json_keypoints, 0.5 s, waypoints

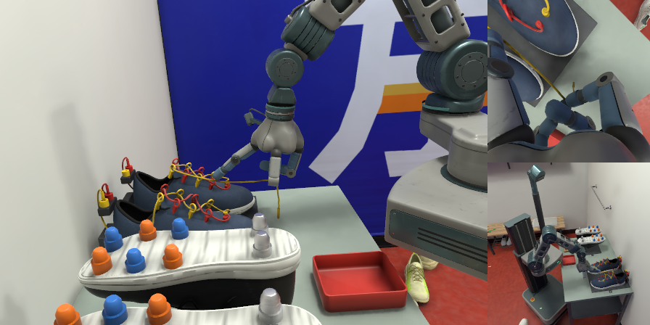R 423 174 90, 9 8 -99, -73 -67 -12, 83, tips 0 -126 136, 7 0 129, 0 -24 98, -7 0 130. Base. Camera -122 708 433, 72 -60 -34, -66 -75 -7
{"arm": {"points": [412.4, 164.1, 208.9, 461.3, 208.2, 96.1, 385.4, 139.2, 83.6], "thumb": [0.0, -126.0, 135.9], "index": [6.7, 0.0, 129.3], "middle": [0.0, -23.6, 98.4], "ring": [-7.4, 0.0, 129.6]}, "base": [0.0, 0.0, 0.000]}

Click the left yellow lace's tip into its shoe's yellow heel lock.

{"arm": {"points": [412.4, 164.1, 209.0, 461.5, 208.4, 96.2, 385.2, 139.1, 83.6], "thumb": [0.0, -125.1, 136.5], "index": [-1.1, 0.0, 122.7], "middle": [0.0, -23.8, 98.4], "ring": [-0.3, 0.0, 122.9]}}
